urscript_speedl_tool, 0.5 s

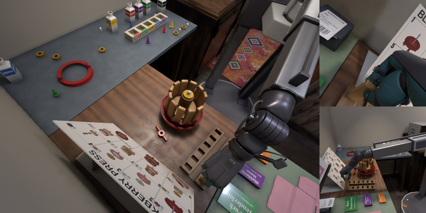R 224 519 65, 0 100 0, -72 0 -70, 8, tips 15 35 122, 23 59 122, 7 57 123, -8 29 72, -16 30 63. Base. Camera 641, 9 85 53, 99 -10 0

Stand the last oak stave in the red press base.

speedl(in_tool([-0.017, -0.023, -0.084, 0.00, 0.00, 0.11]), a=5)
rq_move(255)
set_thumb([0.000, 0.000, 0.000])
set_index([0.000, 0.000, 0.000])
set_middle([0.000, 0.000, 0.000])
set_ring([0.000, 0.000, 0.000])
set_little([0.000, 0.000, 0.000])
set_base([0.000, 0.000, 0.000])
